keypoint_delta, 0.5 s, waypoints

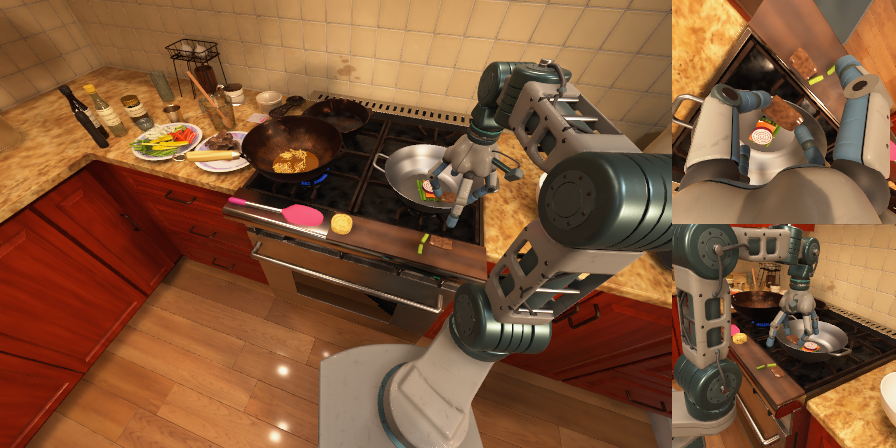R 293 462 471, 0 100 -1, -95 0 32, 52, tips 0 -36 157, 92 0 157, 0 35 157, -94 0 157. Base. Camera 1529, 0 78 63, 100 0 0

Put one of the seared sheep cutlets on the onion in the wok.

R497517618486501507514501498t500502500i500500500m500496499r500500500 B500500500
